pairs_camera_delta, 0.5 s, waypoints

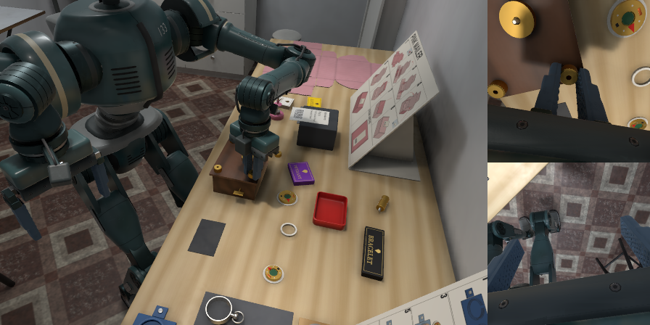R -279 75 575, -2 77 63, -64 48 -60, 110. L 21 22 855, -2 78 63, 72 45 -53, 19. Base. Camera 646, 2 -77 -63

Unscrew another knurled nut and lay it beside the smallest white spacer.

L: position x=+3 y=-13 z=-22 rotation rx=-0.1 ry=+6.9 rz=+5.9 grip=-10 | base forward=+0 left=+0 turn_left=+0.0
